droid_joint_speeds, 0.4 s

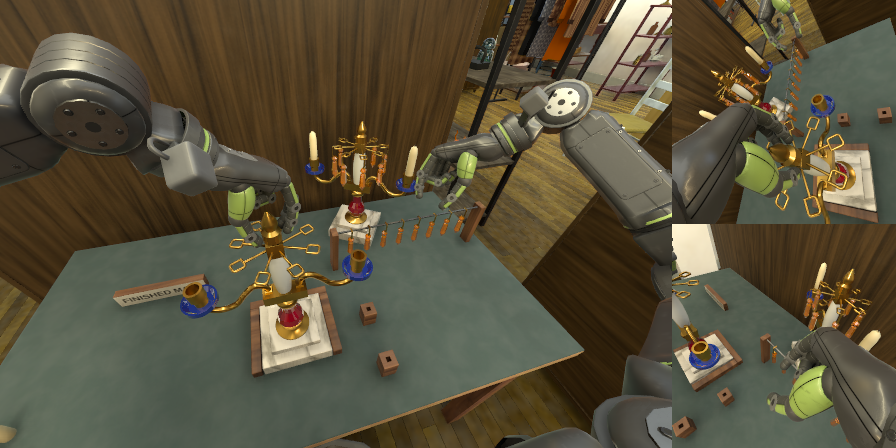R joints 60 70 -34 95 113 -83 5, 440 -305 280, -25 43 -87, 87 50 0, 20, tips 15 22 125, 15 71 126, 7 44 74, -10 40 66, -22 39 60. L joints 110 34 -81 114 99 -67 26, 384 -1 318, 0 0 -100, -50 87 0, 31, tips 15 -24 124, 23 -70 125, 6 -70 125, -10 -41 64, -22 -40 58. Torso joints 345. Base. Head -15 42. Camera 103 -23 571, 72 -19 -67, -26 -97 0

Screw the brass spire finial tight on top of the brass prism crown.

[0.01, 0.00, 0.00, 0.00, 0.00, -0.01, 0.00, 0.79, 0.000, 0.000, 0.000, 0.000, 0.000, 0.000, 0.000, 0.000, 0.000, 0.000, 0.000, 0.000, 0.000, 0.000, 0.000, 0.53, -0.42, -0.35, 0.15, -0.45, -0.67, 2.34, 0.69, 0.000, 0.000, 0.000, 0.000, 0.000, 0.000, 0.000, 0.000, 0.000, 0.000, 0.002, 0.004, 0.001, 0.001, 0.003, -0.003, 0.000, 0.000, 0.000, 0.00, 0.00]
